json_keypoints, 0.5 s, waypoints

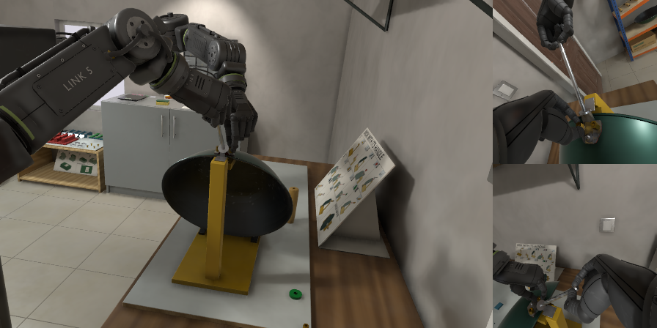R 525 -15 403, 0 72 -70, 100 -1 -1, 0, tips 15 30 90, 16 46 92, 5 37 56, -8 35 50, -18 34 45. L 536 101 315, 0 -1 -100, -53 85 -1, 0, tips 12 -32 104, 14 -51 105, 5 -38 52, -8 -35 47, -18 -35 43. Base. Camera 661 -631 538, -12 94 -33, 99 15 8
{"right": {"points": [524.4, -101.1, 486.7, 514.6, -14.8, 403.3, 534.6, -15.0, 403.1], "thumb": [15.4, 29.5, 90.5], "index": [15.6, 45.6, 91.7], "middle": [5.4, 37.2, 55.9], "ring": [-8.3, 34.8, 50.0], "little": [-18.3, 34.2, 45.2]}, "left": {"points": [535.3, 101.5, 435.1, 530.2, 109.1, 315.1, 540.9, 92.2, 315.2], "thumb": [11.7, -32.5, 104.0], "index": [13.6, -50.8, 104.9], "middle": [5.1, -37.7, 52.3], "ring": [-8.5, -35.5, 47.0], "little": [-18.0, -34.7, 42.6]}, "base": [0.0, 0.0, 0.000]}

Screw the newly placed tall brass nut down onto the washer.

{"right": {"points": [524.2, -101.1, 486.5, 514.2, -14.7, 403.2, 534.6, -15.0, 402.9], "thumb": [16.0, 33.2, 89.2], "index": [16.5, 41.8, 90.1], "ring": [-8.3, 34.9, 49.9], "little": [-18.1, 34.3, 45.0]}, "left": {"points": [534.8, 100.1, 436.1, 525.3, 105.9, 316.1, 543.8, 94.5, 316.1], "thumb": [11.6, -31.4, 104.1], "index": [13.6, -51.8, 104.9], "middle": [5.1, -37.7, 52.2], "ring": [-7.6, -35.2, 46.9], "little": [-17.4, -34.3, 42.8]}}
